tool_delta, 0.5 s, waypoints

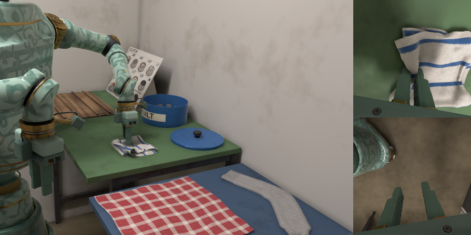R -264 400 665, 0 100 0, 77 0 -64, 30. L -150 520 1216, 8 99 -15, 50 -17 -85, 7. Base. Camera 537, 2 32 95, 100 -7 0

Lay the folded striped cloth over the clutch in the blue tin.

R500500500500500500500 L500502498500500500499 B500500500
